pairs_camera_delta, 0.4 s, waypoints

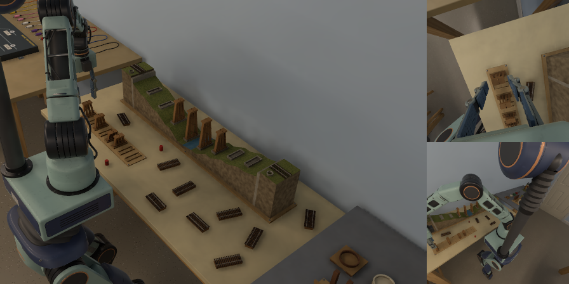R -496 -182 1848, -5 79 61, 76 -36 54, 54. Base. Camera 1112, 6 -79 -61

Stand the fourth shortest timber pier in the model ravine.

position x=+1 y=+20 z=+15 rotation rx=+0.3 ry=-0.1 rz=+0.1 | base forward=+0 left=+0 turn_left=+0.0
